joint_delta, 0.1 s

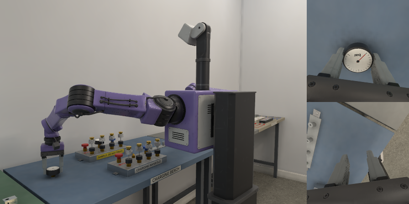R joints 135 88 58 127 57 123 44, 378 -344 181, 0 0 -100, -73 -68 0, 38. L joints 126 70 31 84 -53 -79 8, 490 514 30, 0 1 -100, 33 94 1, 57. Torso joints 750. Base. Camera -563 855 405, 74 -67 -6, -67 -74 0

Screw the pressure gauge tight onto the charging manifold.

R501500501500499503498500 L523509503513501471519494 T499 B500500500
